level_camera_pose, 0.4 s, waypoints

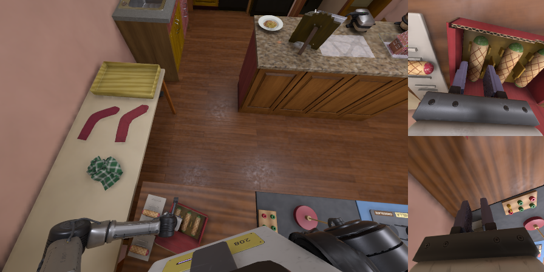R 111 699 -330, -3 100 1, 35 0 94, 20. L -166 884 -153, 0 100 0, 93 0 -36, 33. Base. Camera 1806, 0 93 36, 100 0 0
R528675167497600501535500594020 L459721212500600500593500464033 B500500500

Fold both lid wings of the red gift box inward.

R521674170 L455696218500599485600500499020
